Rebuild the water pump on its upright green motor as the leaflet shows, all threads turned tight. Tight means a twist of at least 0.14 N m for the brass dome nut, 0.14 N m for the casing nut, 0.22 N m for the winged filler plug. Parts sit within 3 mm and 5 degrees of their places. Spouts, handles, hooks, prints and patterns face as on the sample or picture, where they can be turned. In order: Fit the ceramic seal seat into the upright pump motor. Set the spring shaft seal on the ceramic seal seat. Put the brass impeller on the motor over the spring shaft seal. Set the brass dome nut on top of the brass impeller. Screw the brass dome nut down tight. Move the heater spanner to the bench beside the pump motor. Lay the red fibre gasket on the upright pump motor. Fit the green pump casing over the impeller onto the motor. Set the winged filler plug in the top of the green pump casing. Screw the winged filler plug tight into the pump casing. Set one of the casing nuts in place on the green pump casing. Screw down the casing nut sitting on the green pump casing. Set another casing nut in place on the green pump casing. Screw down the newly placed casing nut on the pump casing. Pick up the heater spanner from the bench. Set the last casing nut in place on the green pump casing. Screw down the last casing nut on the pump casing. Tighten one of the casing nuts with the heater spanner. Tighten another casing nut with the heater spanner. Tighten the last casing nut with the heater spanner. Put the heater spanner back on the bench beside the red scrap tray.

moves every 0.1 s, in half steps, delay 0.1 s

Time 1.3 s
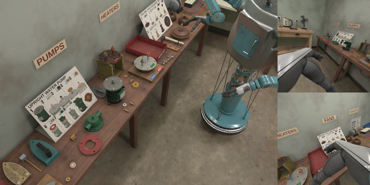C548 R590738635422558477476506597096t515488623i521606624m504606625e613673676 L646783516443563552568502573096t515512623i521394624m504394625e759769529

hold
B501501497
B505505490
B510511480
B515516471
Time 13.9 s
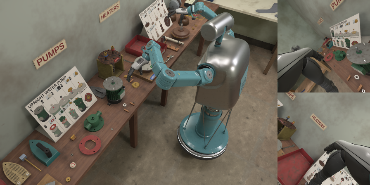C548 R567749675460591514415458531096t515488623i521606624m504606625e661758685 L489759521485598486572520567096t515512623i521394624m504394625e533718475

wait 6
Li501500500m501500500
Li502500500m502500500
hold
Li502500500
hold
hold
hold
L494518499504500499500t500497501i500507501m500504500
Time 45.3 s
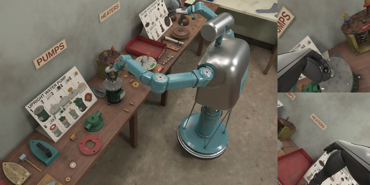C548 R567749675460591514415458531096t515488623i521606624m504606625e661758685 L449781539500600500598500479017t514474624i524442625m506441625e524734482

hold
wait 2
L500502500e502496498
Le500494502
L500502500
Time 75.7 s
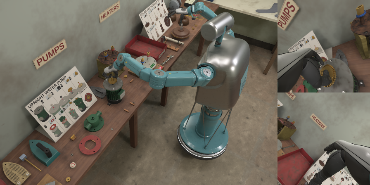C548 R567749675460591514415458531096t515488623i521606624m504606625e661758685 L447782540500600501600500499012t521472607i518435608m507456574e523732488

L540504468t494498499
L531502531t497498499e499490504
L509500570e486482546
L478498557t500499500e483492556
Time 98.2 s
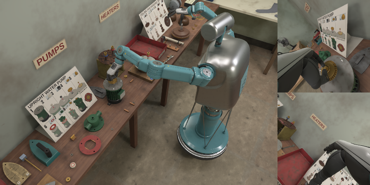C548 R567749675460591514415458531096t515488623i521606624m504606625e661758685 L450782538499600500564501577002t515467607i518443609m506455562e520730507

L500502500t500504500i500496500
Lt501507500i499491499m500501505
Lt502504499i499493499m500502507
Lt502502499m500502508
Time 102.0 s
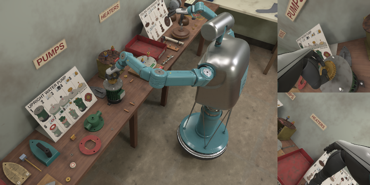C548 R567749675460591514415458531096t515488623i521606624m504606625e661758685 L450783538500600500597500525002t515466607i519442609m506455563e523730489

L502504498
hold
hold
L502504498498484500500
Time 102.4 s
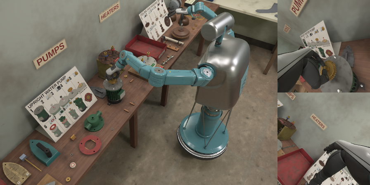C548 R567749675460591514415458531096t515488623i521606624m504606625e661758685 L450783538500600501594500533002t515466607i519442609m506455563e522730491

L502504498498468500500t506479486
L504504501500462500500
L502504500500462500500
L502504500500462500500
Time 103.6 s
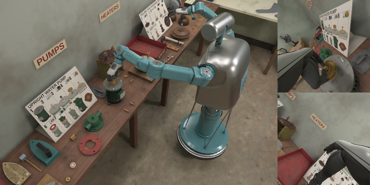C548 R567749675460591514415458531096t515488623i521606624m504606625e661758685 L451783537500600500558500581001t514466607i519443608m506455563e520732509

hold
L500500502
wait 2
L498502502
L498502502500504500500t505486493i502513492
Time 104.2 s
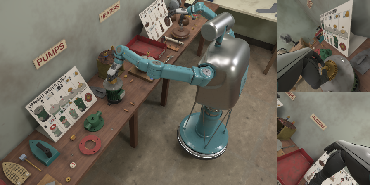C548 R567749675460591514415458531096t515488623i521606624m504606625e661758685 L451782537500600500558500581001t514466607i519444608m506455563e520732509

L497502504500516500500t501497499i500502499
L497502504500528500500t500501500i500499500
L497500504500532500500t500502500i500498500
L497496504500534500500t500503500i500497500
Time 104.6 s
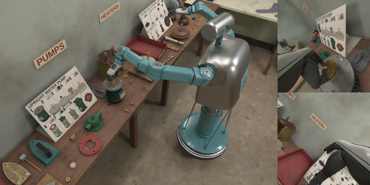C548 R567749675460591514415458531096t515488623i521606624m504606625e661758685 L450782538500600500569500573002t515466607i519443608m506455563e520731505

L497490504500544500500t500504500i500497500
L500486502500556500500t500507501i499492499m500501503
L500486502500566500500t501511500i498488499m500500506e512494439
L498484502502570500500t500512501i498486500m500500506e514496439
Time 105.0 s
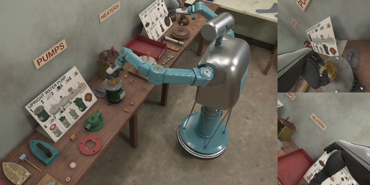C548 R567749675460591514415458531096t515488623i521606624m504606625e661758685 L450780538500600499590500544010t515472607i519437608m506456565e521731496

L497484504502572500500t501509501i498490500m500500506e515500444
L497484504500572500500t501504499m500500505
L498486502500566500500m500501504
L500488500500552500500m500500503
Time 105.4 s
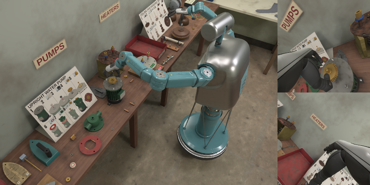C548 R567749675460591514415458531096t515488623i521606624m504606625e661758685 L450777539500600500600500493026t516482607i516425608m506456572e524731485

L500494500500526500500
L500498500500508500500
hold
hold
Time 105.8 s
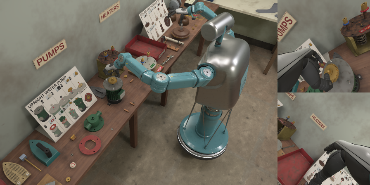C548 R567749675460591514415458531096t515488623i521606624m504606625e661758685 L450776539500600500597500475026t516481606i516425608m506456574e525732481

Lt500500501i500500501
Lt501503507i500495508m499500508
Lt502512515i502484516m499492529
Lt500522516i505475515m499466546
Lt498525510i505477507m501443541
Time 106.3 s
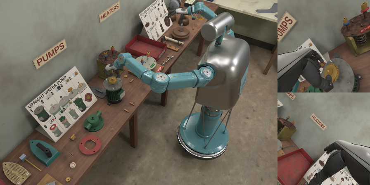C548 R567749675460591514415458531096t515488623i521606624m504606625e661758685 L450776539500600500597500475039t518488617i517413621m505455593e525732481

Lt499519503i503487501m501453524
Li504495500m501469505
Lt499505499i503498500m500485500
Lm500491499
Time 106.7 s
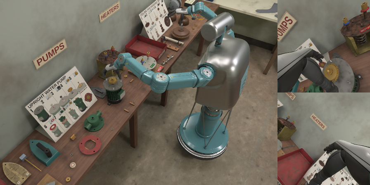C548 R567749675460591514415458531096t515488623i521606624m504606625e661758685 L450776539500600500597500475096t516511623i522394624m506401626e525732481

hold
L500502500t500493502i500502501m500502500
L500508500t500487501i500508501m500509500
L500514500t500486501i500511501m500512500
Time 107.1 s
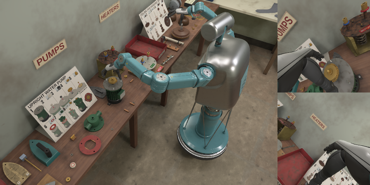C548 R567749675460591514415458531096t515488623i521606624m504606625e661758685 L450776539500600500597500475096t515509624i524395625m506396625e525732481

L500518500t500495500i500512500m500512500
L500518500t500496500i500504500m500505500
L500518500t500499500m501500500
L500518500t500492500i500501500m500502500
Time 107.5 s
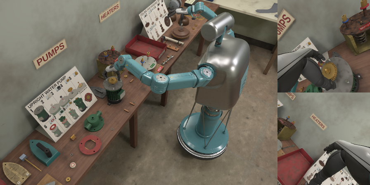C548 R567749675460591514415458531096t515488623i521606624m504606625e661758685 L450780539500600500597500475077t515499625i524407626m506408625e525733481

L500518500t500499500i500501500m500502500
L500518500t500496500i500502500m500503500
L500512500t500502500i500501500m500501500
hold
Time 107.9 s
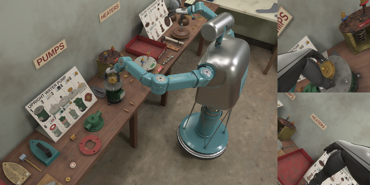C548 R567749675460591514415458531096t515488623i521606624m504606625e661758685 L450783539500600500597500475071t515495625i524408626m506409625e525735481

Li500501500
hold
Lt500499500i500502500m500502500
Lt500496500i500504500m500505500
Li500504500
Lt500496500i500504500m500505500
Lt500496500i500504500m500505500
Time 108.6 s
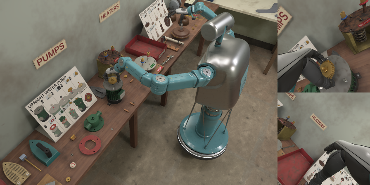C548 R567749675460591514415458531096t515488623i521606624m504606625e661758685 L450784539500600500597500475066t515494625i523412626m506413625e525735481

Lt500496500i500504500m500505500
Lt500501500i500504500m500505500
Li500505500m500500499
Lt500498500i500501500m500501500
Lt500490500i500503500m500504499
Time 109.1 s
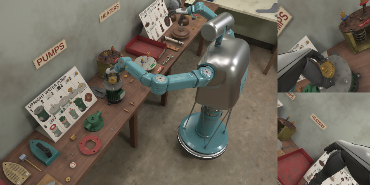C548 R567749675460591514415458531096t515488623i521606624m504606625e661758685 L449784539500600500597500475061t515493625i524417626m506417625e525735481

Lt500483499i500506500m500508499
Lt501481498i499509499m500510498
Lt501481498i499510499m500511498
Li499510499m500511498
hold
Lt501481498
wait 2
L500498500500504500500
L500498502500510500500
L500498502500514500500
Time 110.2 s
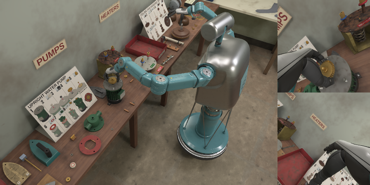C548 R567749675460591514415458531096t515488623i521606624m504606625e661758685 L450784539500600500596500473057t516490625i524418625m506418625e525735481

L500498502500514500500
hold
L502498502502504500500
Lt496481497
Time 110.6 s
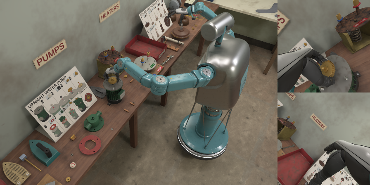C548 R567749675460591514415458531096t515488623i521606624m504606625e661758685 L449784539500600500594500467057t518490625i523418625m506419625e525736480

L502498502500502500500
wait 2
L502498502500508500500t496477497i500511499m501511498
L502498502500514500500t496471495i499514498m501514497
L502498502500516500500t496470495i499515498
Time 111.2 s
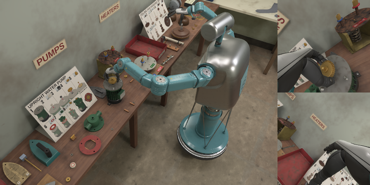C548 R567749675460591514415458531096t515488623i521606624m504606625e661758685 L449784539500600500594500465057t518490624i523418625m505419625e525736480

L502498502500516500500m501515496
Lt495470494
hold
Lt493470494
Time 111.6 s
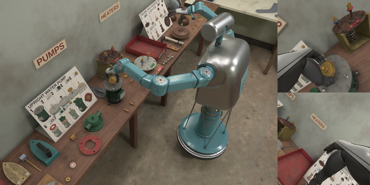C548 R567749675460591514415458531096t515488623i521606624m504606625e661758685 L449784539500600500591500458056t519490625i523419625m505419625e525736479

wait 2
L502498502500508500500
L502498502500512500500
Lt492470494i500514498
hold
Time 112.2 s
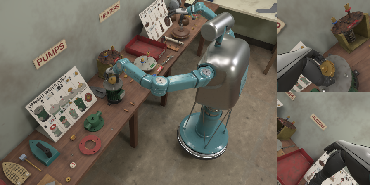C548 R567749675460591514415458531096t515488623i521606624m504606625e661758685 L449784539500600500589500455056t519490625i523419625m505419625e525737479

hold
Lt491470494
Lt494481497i500509499m501510498
L500498502500498500500t499495500i500502500m500502500
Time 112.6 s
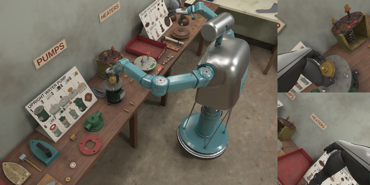C548 R567749675460591514415458531096t515488623i521606624m504606625e661758685 L450784539500600500589500455056t517490625i524419625m505419625e525737479

L500498502500492500500t500501500i500499500m500499500e502488502
L502498500500486500500t501501500i500498500m500498500e502490500
L502498500500486500500t501501500i500497500m500498500
L500500500500490500500t501501500i500497500m500498500
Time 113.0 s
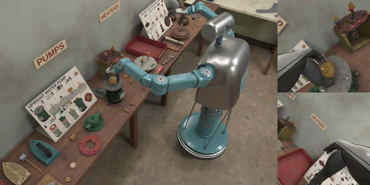C548 R567749675460591514415458531096t515488623i521606624m504606625e661758685 L450783539500600500592500462061t517492624i524417625m505417625e525735480

L500496498500494500500t500506500i500494500m500494500
L500488498500494498500t498506500m501494500
L500478500500494498500t498503500
L500470500500494500500t498500500
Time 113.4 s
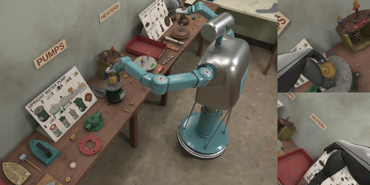C548 R567749675460591514415458531096t515488623i521606624m504606625e661758685 L450781539500600500594500467071t517498625i524411625m505411625e525735480

L496468497500492500500
L489472490t499499500m501500500
L486482486
hold
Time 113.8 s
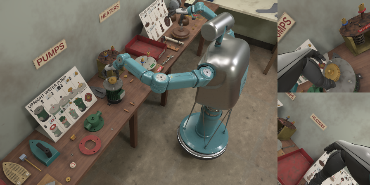C548 R567749675460591514415458531096t515488623i521606624m504606625e661758685 L448775538501600500596500471071t515497625i524411625m506411625e525733481

L497498495t500499500
hold
L500500500
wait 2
L511484510500504502500i500502500m500501500
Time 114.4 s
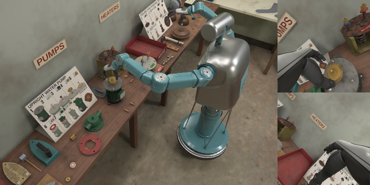C548 R567749675460591514415458531096t515488623i521606624m504606625e661758685 L447775537501600500596500471071t515496625i524411625m507411625e525732481

L522470524500506502500t500494500i500507500m500507500
L548476551500506500500t500488500i500513500m500512500e504482499
L573494575500508500500i500512500m500512500e502484502
L587506587500508500500t500489500i500512500m500512500e501488508
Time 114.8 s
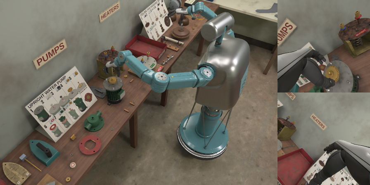C548 R567749675460591514415458531096t515488623i521606624m504606625e661758685 L453771543500600500595500467060t515491625i524417625m507416625e525730481

L591514590500506500500t500490500i500512500m500512500e497488518
L590516592500508500500t500491500i500512500m500512500
L590516592502508500500t500490500i500505500m500505500
L590516592502508500500t500491500i500505500m500506500
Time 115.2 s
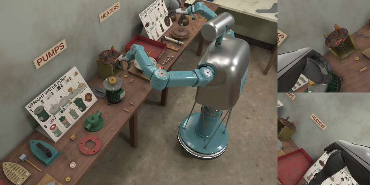C548 R567749675460591514415458531096t515488623i521606624m504606625e661758685 L472773561499600500593501462032t515479625i524432625m507431626e525728485

L590518592500508500500t500495499i499504499m500504499e487488557
L590518592500508500500t500499500i500502500m500502500e491484567
L590518592502508500500t500497499i500501499m500502499e492484574
L588518592502508500500t501488497i499505499m500505498e497486581
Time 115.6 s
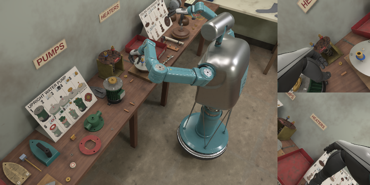C548 R567749675460591514415458531096t515488623i521606624m504606625e661758685 L492776581498600501590502457019t516471624i524438625m507437625e522725497

L590518592500510500500t500499500i500500501m500501500
L590516592500510500500t500496499i500501500m500502500
L590516592500508500500t499505502i501497501m500497502
L590516592502508500500m500498501e518498598
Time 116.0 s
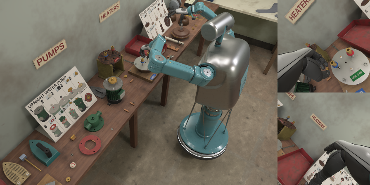C548 R567749675460591514415458531096t515488623i521606624m504606625e661758685 L511780601498600501587503451013t516467623i523439625m507439625e523724515

L590518592502508500500e528498602
L591516590502508502500t500501500e534504601
L591518590500508502500e541510598
L588520592500508500500e551514600
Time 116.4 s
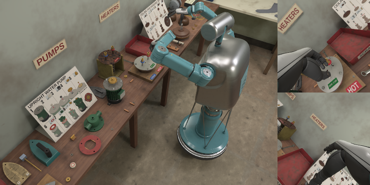C548 R567749675460591514415458531096t515488623i521606624m504606625e661758685 L531784620497600502584504446017t515470625i524437626m507437626e528724538

L588522592502510500500e553532596
L585542585502510500500e545574584
L575564575502510502500e541606572
L556590556502510502500e536626551
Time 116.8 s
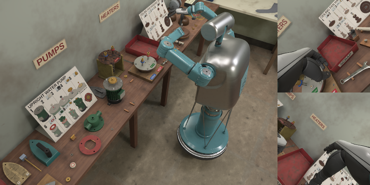C548 R567749675460591514415458531096t515488623i521606624m504606625e661758685 L550790639497600502581504441017t515469624i524437626m507437626e539732558

L537606536502510502500e530630525
L517602517502508500500e521616506
L505586505502506500500e513592492
L498556500e506556491
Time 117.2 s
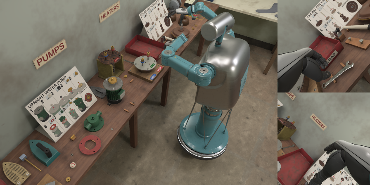C548 R567749675460591514415458531096t515488623i521606624m504606625e661758685 L559810648496600502576504436017t515469624i524437626m507437626e546758565

L498528500502502502500
L498510500
hold
hold
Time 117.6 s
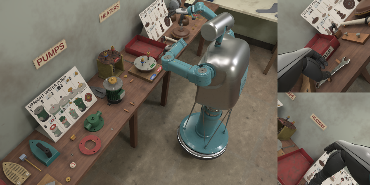C548 R567749675460591514415458531096t515488623i521606624m504606625e661758685 L559818648495600503575506434017t515469624i524437626m507437626e547765564

hold
hold
L500500500
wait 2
L501514504
L505528507500498498500e516524503
L507536507500496498500e522536502
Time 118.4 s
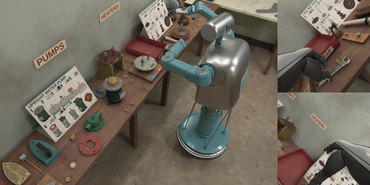C548 R567749675460591514415458531096t515488623i521606624m504606625e661758685 L559819648495600503575506434017t515469624i524437626m507437626e548766564

L507538507502496498500e522532504
L503532505e514522502
L500522502
L500510500
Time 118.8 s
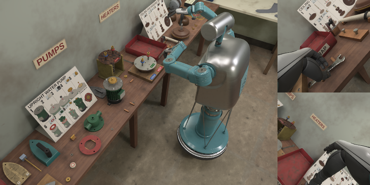C548 R567749675460591514415458531096t515488623i521606624m504606625e661758685 L560827650497600504577505436017t515469624i524437626m507437626e552772565

L500504500
hold
L500500500t500497500i500504500m500503500
Lt500495500i500506500m500506500
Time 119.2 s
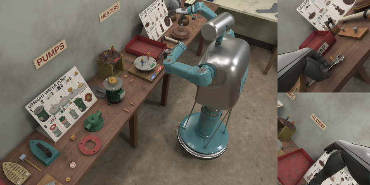C548 R567749675460591514415458531096t515488623i521606624m504606625e661758685 L560828650496600504577505436017t515469624i524437626m507437626e552773565

Li500506500
Lt500498500i500506500m500506500
Lt500495499i499503499m500502499
Lt501487496i498506498m499505497
